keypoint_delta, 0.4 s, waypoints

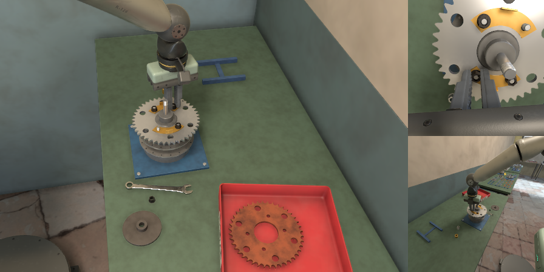R -48 655 730, 0 100 0, -91 0 -42, 11. Camera 777, 3 73 69, 100 -4 0

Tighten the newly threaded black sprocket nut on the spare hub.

R500500501490500478510500521
